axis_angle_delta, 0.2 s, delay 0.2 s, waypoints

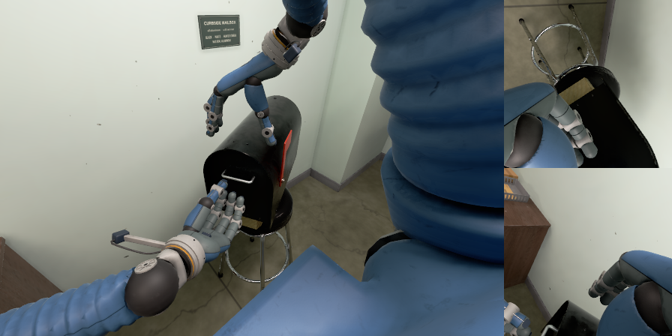R 526 -386 1216, 0 0 -100, 87 50 0, 154, tips 26 -17 196, 37 167 199, 7 168 200, -22 168 194. L 489 -289 1066, 48 -84 26, -13 22 97, 30, tips 27 -47 198, 37 -103 200, 7 -103 200, -22 -104 194. Camera 85 -58 1502, 61 -52 -60, -64 -77 0

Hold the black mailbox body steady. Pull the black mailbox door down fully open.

right position: 0.0 0.0 -3.5; rotation: 0.05 0.87 -0.50 0.3; thumb: 0.0 0.2 0.1; index: 0.0 -0.2 0.1; middle: 0.0 -0.2 0.0; ring: 0.0 -0.2 0.0
left position: 1.6 -2.7 1.0; gripper: 2.0; thumb: 0.0 -0.6 0.0; index: 0.0 0.6 0.0; middle: 0.0 0.5 0.0; ring: 0.0 0.6 0.0
